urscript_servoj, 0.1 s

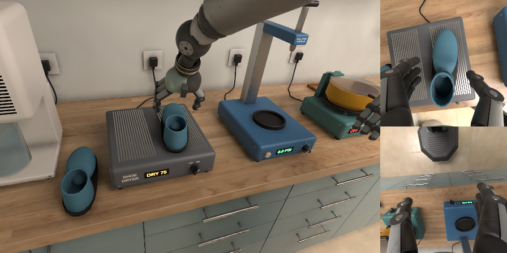R joints 133 8 -93 118 -70 39 116, 334 44 235, 0 0 -100, 0 100 0, 126, tips 0 -75 145, 23 74 147, 0 74 147, -23 74 147. L joints -24 139 -4 94 -24 26 -151, 616 512 189, 43 -1 -90, -23 -97 -10, 94, tips 0 57 145, 23 -55 147, 0 -55 147, -23 -55 147. Torso joints 742. Camera 48 692 525, 76 -31 -57, -32 -94 8
servoj([2.3289, 0.1422, -1.6240, 2.0614, -1.2177, 0.6775, 2.0236]) # right
rq_move(0) # right
set_thumb([0.000, -0.075, 0.145]) # right
set_index([0.023, 0.074, 0.147]) # right
set_middle([0.000, 0.074, 0.147]) # right
set_ring([-0.023, 0.074, 0.147]) # right
servoj([-0.4210, 2.4258, -0.0644, 1.6365, -0.4267, 0.4579, -2.6410]) # left
rq_move(66) # left
set_thumb([0.000, 0.057, 0.145]) # left
set_index([0.023, -0.055, 0.147]) # left
set_middle([0.000, -0.055, 0.147]) # left
set_ring([-0.023, -0.055, 0.147]) # left
set_torso([0.742])

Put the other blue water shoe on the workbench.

servoj([2.3306, 0.1435, -1.6230, 2.0607, -1.2188, 0.6796, 2.0223]) # right
servoj([-0.4193, 2.4242, -0.0635, 1.6358, -0.4284, 0.4608, -2.6413]) # left
rq_move(64) # left
set_middle([0.000, -0.054, 0.147]) # left
